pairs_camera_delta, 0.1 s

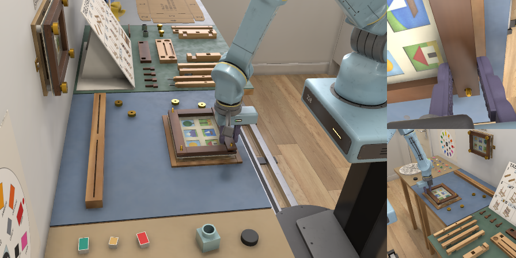R 82 24 1032, -6 82 57, 99 -5 17, 25. Base. Camera 640, 6 -82 -56

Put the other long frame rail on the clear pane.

position x=+0 y=+2 z=+1 grip=-10 | base forward=+0 left=+0 turn_left=+0.0
